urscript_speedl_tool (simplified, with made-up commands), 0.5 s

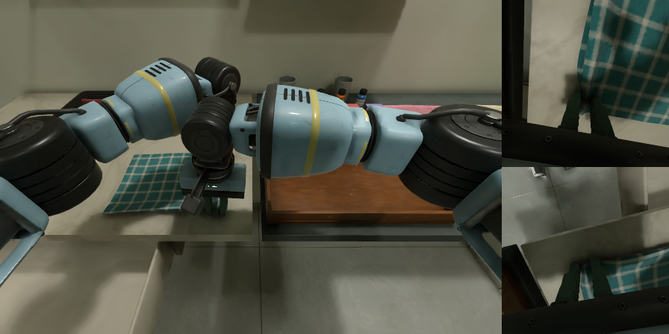R -74 388 260, -8 100 0, -100 -8 1, 18. L -78 388 432, -5 100 0, -100 -5 0, 15. Base. Head 0 45. Camera 1202, 0 71 71, 100 0 0

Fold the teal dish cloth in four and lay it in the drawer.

right: speedl(in_tool([-0.001, 0.006, 0.001, -0.05, 0.00, 0.00]), a=5)
right: rq_move(234)
left: speedl(in_tool([-0.001, 0.006, 0.000, -0.03, 0.01, 0.00]), a=5)
left: rq_move(233)
set_base([0.000, 0.000, 0.000])
set_head([0.00, 0.00])
